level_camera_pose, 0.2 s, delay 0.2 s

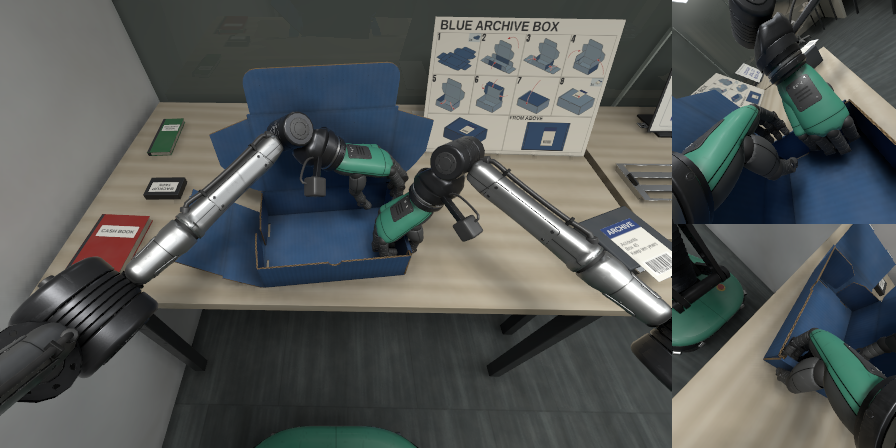R 130 504 326, 30 95 3, -95 30 -8, 5, tips 16 44 122, 21 63 123, 4 65 123, -13 65 121, -27 69 109. L 85 442 408, 28 96 4, -95 28 -16, 39, tips 15 -20 125, 21 -74 125, 4 -74 125, -12 -74 122, -27 -77 109. Base. Head 0 45. Camera 1293, 0 79 62, 100 0 0
R532626332530595503405530492005t500500500i500500500m500500500r500500500l500500500 L521611352528596504405528484039t500500500i500500500m500500500r500500500l500500500 B500500500 E500500

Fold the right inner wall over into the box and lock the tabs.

R532628331531595502405531492000t504527485i499490498m500499500r500499500 L521616352527596504405528484039t500501500i499500500l500500501 E501500
